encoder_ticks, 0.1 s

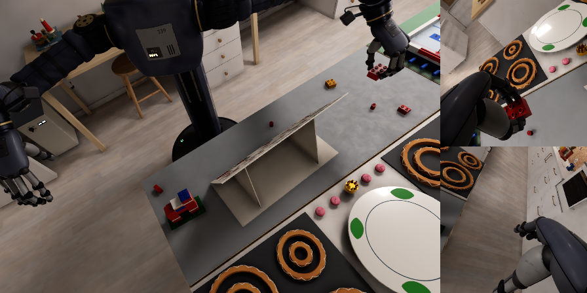R joints 85 43 -53 92 -111 91 -154, 610 -226 334, 0 0 -100, 97 25 0, 96, tips 15 -12 123, 21 106 124, 4 106 125, -13 107 122, -28 104 102. L joints 103 116 -85 104 75 -73 22, 327 660 239, 0 0 -100, -83 -56 0, 26, tips 15 -26 124, 24 -67 125, 6 -67 125, -11 -42 56, -22 -42 51. Torso joints 667. Base. Camera 893 267 796, -55 -12 -83, 4 98 -17
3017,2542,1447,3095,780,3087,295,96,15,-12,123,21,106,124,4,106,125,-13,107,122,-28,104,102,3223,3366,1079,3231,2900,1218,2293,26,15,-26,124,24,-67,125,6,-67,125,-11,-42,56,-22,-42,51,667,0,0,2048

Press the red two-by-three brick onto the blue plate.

3018,2541,1447,3093,781,3088,294,96,15,-12,123,21,106,124,4,106,125,-13,107,122,-28,104,102,3232,3298,1137,3231,2906,1143,2322,11,17,-45,118,23,-56,122,5,-57,122,-11,-43,56,-21,-41,51,666,0,0,2048
